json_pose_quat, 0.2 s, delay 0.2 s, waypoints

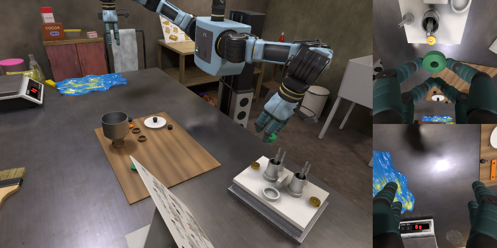R 525 -169 334, 0 0 -100, 0 100 0, 112, tips 19 -66 131, 19 66 131, -19 66 131, -19 -66 131. L 170 605 217, 10 -24 -97, 92 39 0, 29, tips 18 22 130, 19 -23 131, -19 -5 130, -19 5 130. Base. Camera 587 1038 578, -31 -79 -53, -94 34 4
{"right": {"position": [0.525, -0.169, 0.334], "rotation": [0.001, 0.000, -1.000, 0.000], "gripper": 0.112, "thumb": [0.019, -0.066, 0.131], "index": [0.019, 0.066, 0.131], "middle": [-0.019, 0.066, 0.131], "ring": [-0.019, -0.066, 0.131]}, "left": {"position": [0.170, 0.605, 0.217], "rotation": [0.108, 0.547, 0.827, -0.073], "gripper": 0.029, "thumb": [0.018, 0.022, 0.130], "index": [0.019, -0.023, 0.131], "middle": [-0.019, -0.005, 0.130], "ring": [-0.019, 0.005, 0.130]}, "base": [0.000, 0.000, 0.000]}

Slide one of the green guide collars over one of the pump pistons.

{"left": {"position": [0.149, 0.627, 0.218], "rotation": [0.104, 0.548, 0.827, -0.073], "gripper": 0.015, "thumb": [0.018, 0.007, 0.125], "index": [0.019, 0.002, 0.121], "middle": [-0.019, 0.015, 0.118], "ring": [-0.019, -0.017, 0.117]}}
